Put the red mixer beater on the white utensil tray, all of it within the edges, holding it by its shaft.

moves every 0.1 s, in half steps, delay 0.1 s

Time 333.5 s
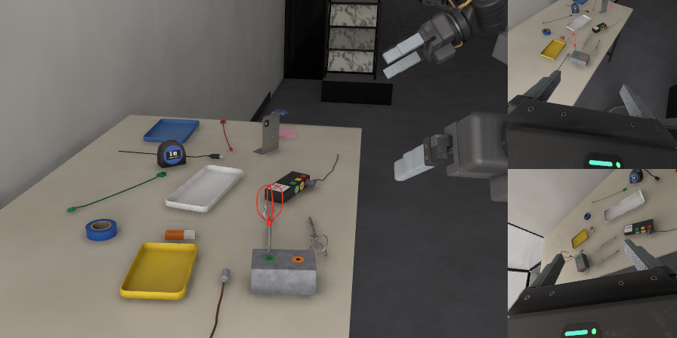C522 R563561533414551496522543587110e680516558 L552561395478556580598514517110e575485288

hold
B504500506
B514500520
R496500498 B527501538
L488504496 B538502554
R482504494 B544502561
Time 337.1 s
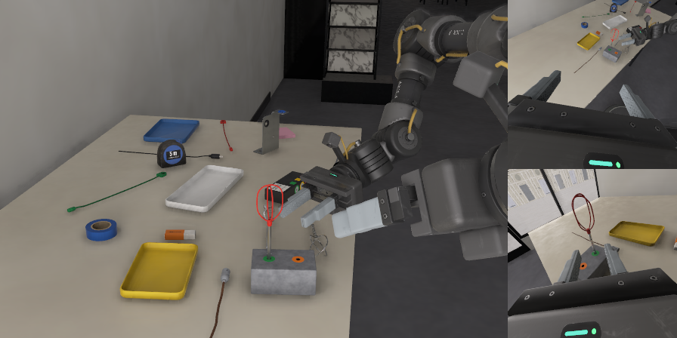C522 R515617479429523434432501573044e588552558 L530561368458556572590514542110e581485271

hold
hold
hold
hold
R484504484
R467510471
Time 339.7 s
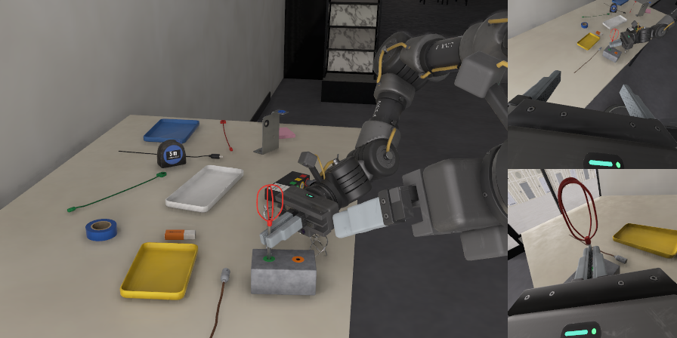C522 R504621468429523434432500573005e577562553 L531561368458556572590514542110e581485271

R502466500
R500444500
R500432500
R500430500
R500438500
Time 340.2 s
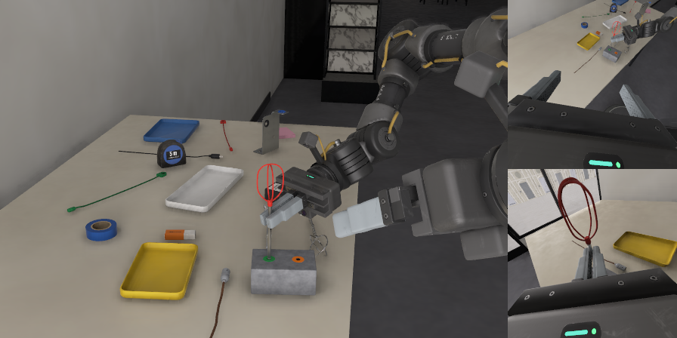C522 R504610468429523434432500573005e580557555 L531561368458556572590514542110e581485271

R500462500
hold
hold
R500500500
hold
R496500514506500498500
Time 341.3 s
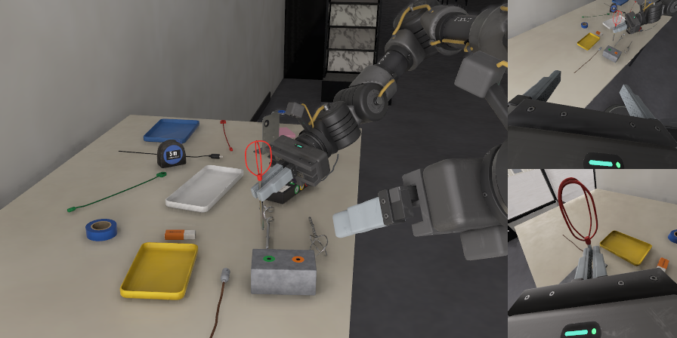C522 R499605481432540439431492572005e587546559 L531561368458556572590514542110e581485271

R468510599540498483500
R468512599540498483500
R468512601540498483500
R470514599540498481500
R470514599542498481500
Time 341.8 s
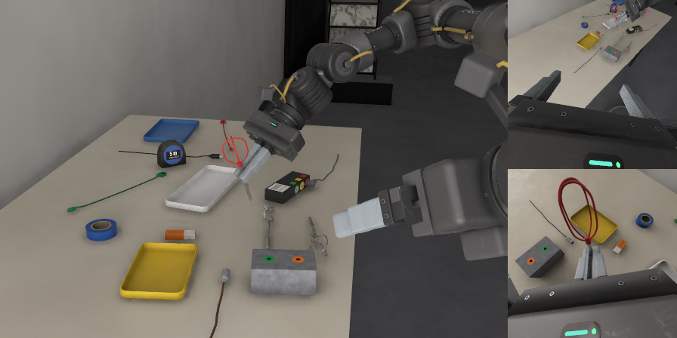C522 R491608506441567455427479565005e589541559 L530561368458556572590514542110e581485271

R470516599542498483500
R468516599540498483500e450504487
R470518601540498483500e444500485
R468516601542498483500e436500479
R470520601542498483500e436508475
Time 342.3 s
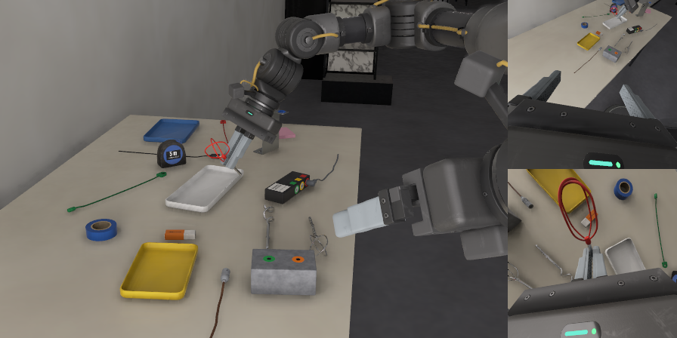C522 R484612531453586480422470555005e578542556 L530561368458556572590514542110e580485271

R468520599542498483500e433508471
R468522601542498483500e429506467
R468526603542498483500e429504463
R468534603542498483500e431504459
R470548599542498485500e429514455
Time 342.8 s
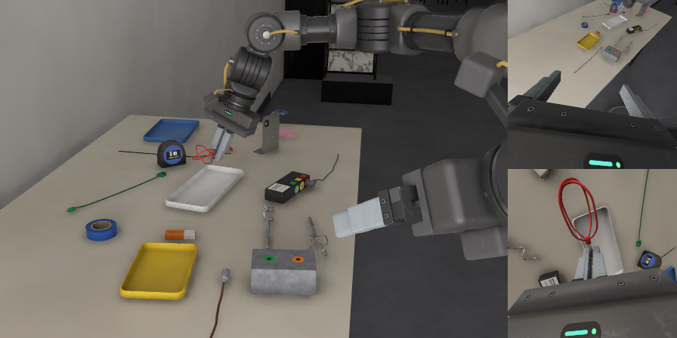C522 R477617556466594509417465543005e562543549 L530561368458556572590514542110e581485271

R470564593540498485500
R477578572532498489500
R485582542520498494500
R492576520
R498558506
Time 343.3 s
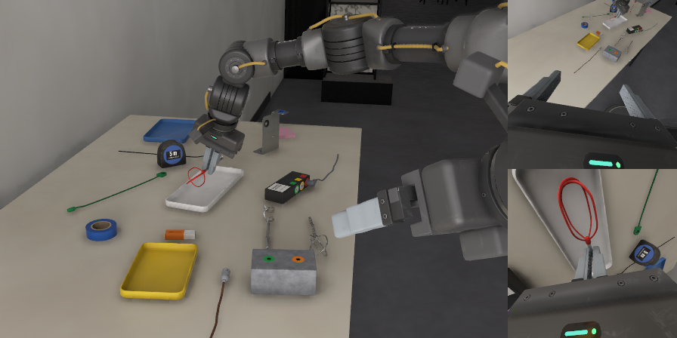C522 R472634573475592531412465533005e546550538 L530561368458556572590514542110e581486271

R500536502
R500518500502500500500
hold
R500500498
hold
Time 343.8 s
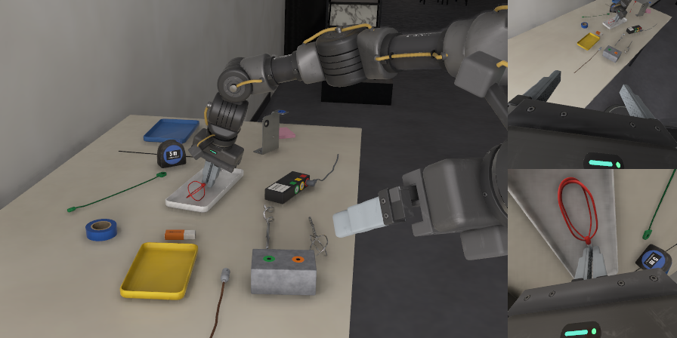C522 R471640574475591532412464533005e543555535 L530561368458556572590514542110e581486271

hold
R500500500500500500510
R500500500
hold
hold
R502496500
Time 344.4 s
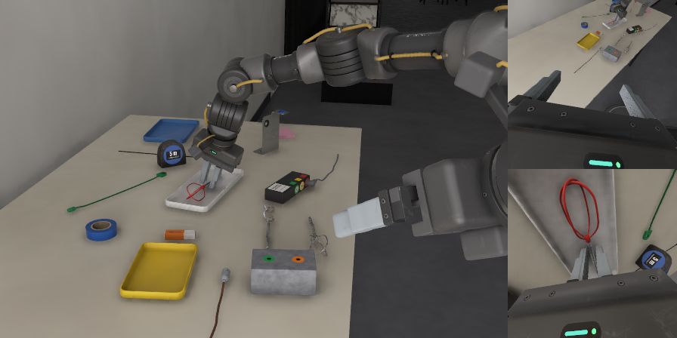C522 R471640574475591532412464533015e544555535 L530561368458556572590514542110e581486271

R504476496
R508452492500500502514
R512426486
R518414480500500500514
R520406474
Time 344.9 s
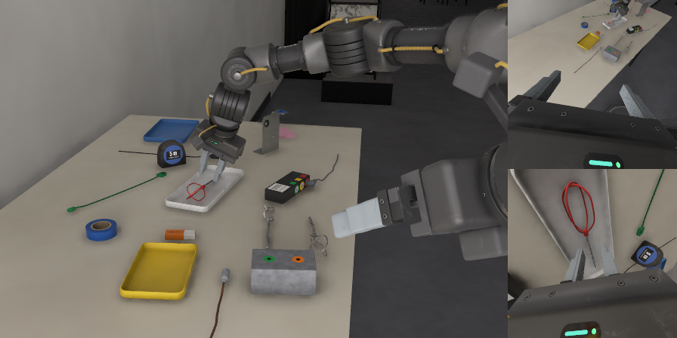C522 R473632573474591532413464533029e548550539 L530561368458556572590514542110e581486271

R522406474500500498513
R520418476
R516436480
R510462488
hold
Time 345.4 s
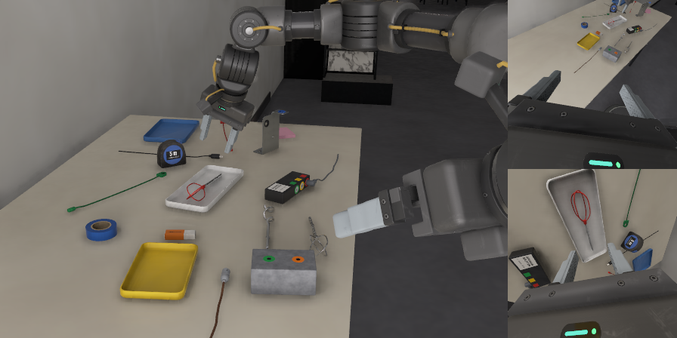C522 R477611566474591532413464532055e554541545 L531561368458556572590514542110e581486271

hold
hold
hold
hold
hold
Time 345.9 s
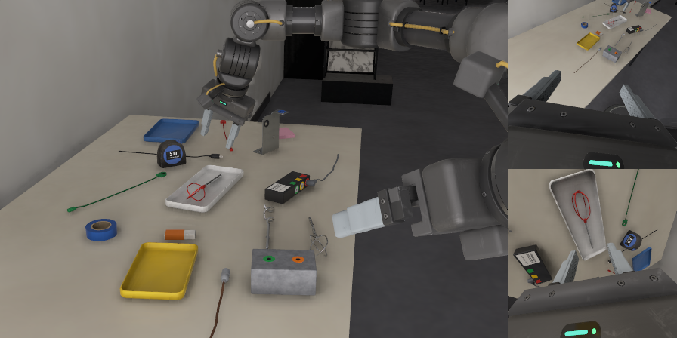C522 R478610566475591532412464533055e555540545 L530561368458556572590514542110e581486271

hold
hold
hold
hold
hold
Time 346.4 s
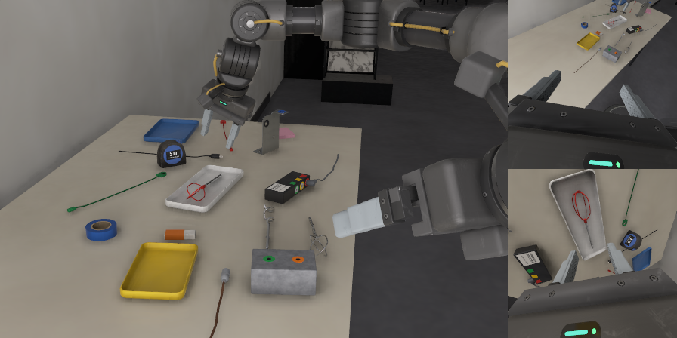C522 R478610566475591532412464533055e555540545 L530561368458556572590514542110e581486271

hold
hold
hold
hold
hold
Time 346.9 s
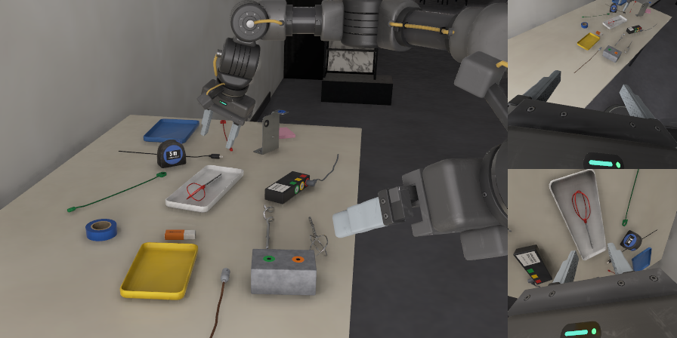C522 R478610566475591532412464533055e555540545 L530561368458556572590514542110e581486271

done
